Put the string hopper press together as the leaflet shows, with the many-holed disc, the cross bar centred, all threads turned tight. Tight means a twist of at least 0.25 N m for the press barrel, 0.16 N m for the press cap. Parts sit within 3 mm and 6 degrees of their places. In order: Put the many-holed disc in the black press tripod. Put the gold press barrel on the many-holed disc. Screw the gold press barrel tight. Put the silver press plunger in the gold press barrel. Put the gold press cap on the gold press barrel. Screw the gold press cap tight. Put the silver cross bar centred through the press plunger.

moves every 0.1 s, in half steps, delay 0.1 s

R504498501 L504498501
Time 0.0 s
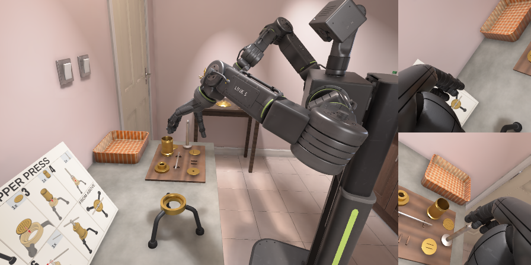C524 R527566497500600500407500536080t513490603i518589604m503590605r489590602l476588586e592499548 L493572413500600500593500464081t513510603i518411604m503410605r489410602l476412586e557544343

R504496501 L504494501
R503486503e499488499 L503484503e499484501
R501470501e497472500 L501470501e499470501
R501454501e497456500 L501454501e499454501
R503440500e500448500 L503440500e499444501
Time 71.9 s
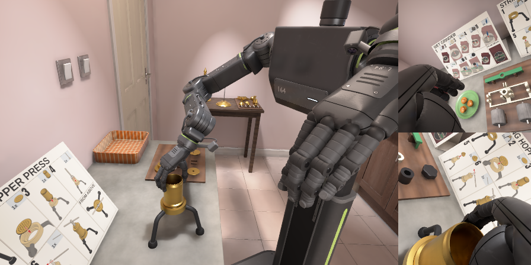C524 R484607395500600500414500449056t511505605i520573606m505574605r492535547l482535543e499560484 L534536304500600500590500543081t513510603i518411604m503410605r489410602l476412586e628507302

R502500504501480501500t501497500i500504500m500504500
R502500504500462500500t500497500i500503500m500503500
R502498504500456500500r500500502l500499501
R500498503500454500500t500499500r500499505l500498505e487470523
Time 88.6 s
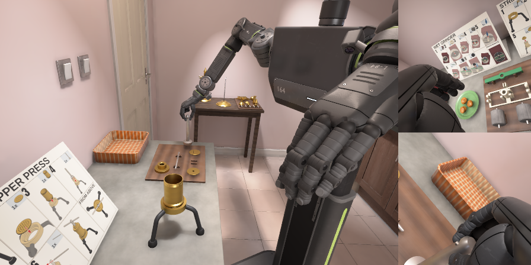C524 R487603532500600501403500475010t513528604i520551605m505550605r492534548l482534544e552499545 L534536305500600500590500543081t513510603i518411604m503410605r489410602l476412586e628507302

R498436390500454500500
R496448374499454499500
R496456366499454499500
R496458366499452499500
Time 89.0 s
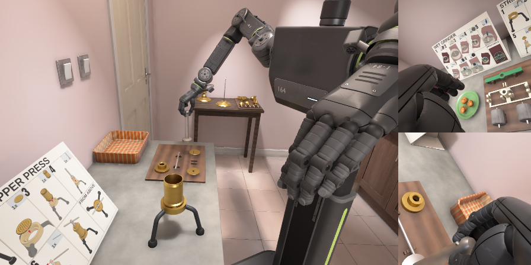C524 R487594516500600501411500454010t513528604i520551605m505550605r492534548l482534544e549492543 L534536305500600500590500543081t513510603i518411604m503410605r489410602l476412586e628507302

R497456364497452500500
R497456364499452501500
R497454364499454501500
R497456364499454499500
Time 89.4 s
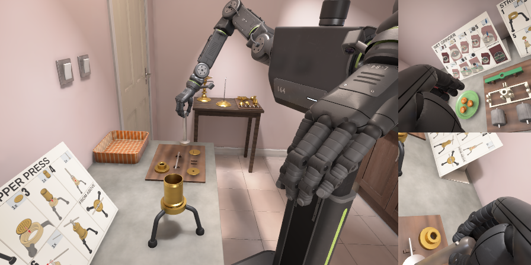C524 R485586491500600501429501429010t513528604i520551605m505550605r492534548l482534544e534482535 L534536305500600500590500543081t513510603i518411604m503410605r489410602l476412586e628507302

R498456363499454499500
R497458364497452500500
R500458364497452500500
R498456366497454500500
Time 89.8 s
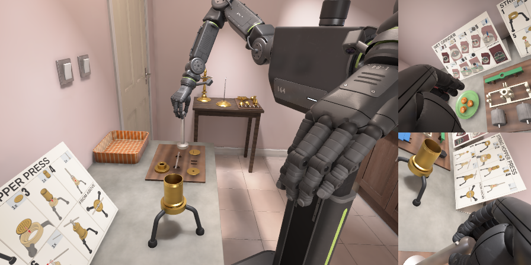C524 R484580469500600502451501413010t513528604i520551605m505550605r492534548l482534544e522476525 L534536305500600500590500543081t513510603i518411604m503410605r489410602l476412586e628507302

R498454366497454500500e438492440
R497454367497454500500e439500442
R497454367497454500500e441508443
R497454367496454499500t502516494i498490496r500501499l500501499e441516443
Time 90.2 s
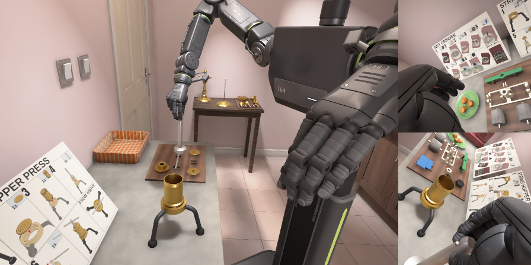C524 R484573449500600502473502404010t513528604i520551605m505550605r492534548l482534544e514474516 L534536305500600500590500543081t513510603i518411604m503410605r489410602l476412586e628507302

R497454367496454499500e441526443
R497454367496454499500e439534442
R497454367497454500500e438544440
R496454369497454500500r499501500
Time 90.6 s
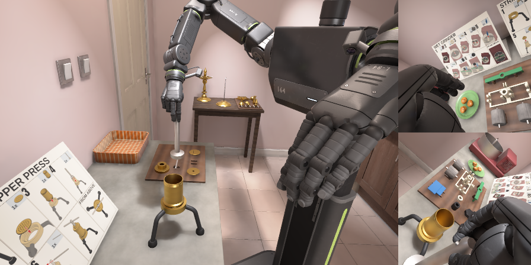C524 R483566424500600502503502400010t513527604i520551605m505550605r492535547l482535543e502478503 L534536304500600500590500543081t513510603i518411604m503410605r489410602l476412586e628507302

R496456371497454500500
R496466383496456499500
R498480395496458499500
R501502428494466500500
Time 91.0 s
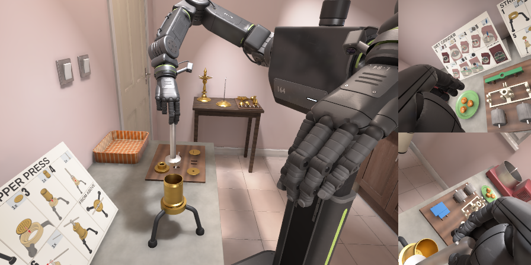C524 R482561406500600502526502403010t513527604i520551605m505550605r491536547l482535543e495483492 L534536304500600500590500543081t513510603i518411604m503410605r489410602l476412586e628507302

R501518460496474499500
R502520486497484500500
hold
R500502503
